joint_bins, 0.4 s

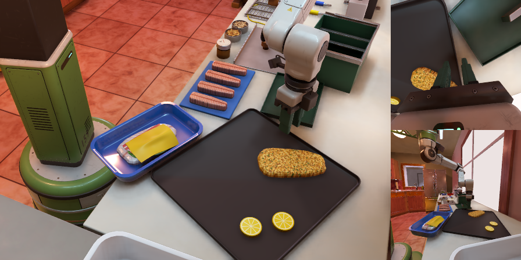R joints -17 85 136 124 124 57 102, 641 -197 887, 0 0 -100, 66 75 0, 29. Torso joints 565. Base. Camera 497 -942 1559, -9 72 -69, 99 12 0

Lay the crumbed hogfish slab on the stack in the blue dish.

127 126 127 127 128 129 130 70 126 128 128 128
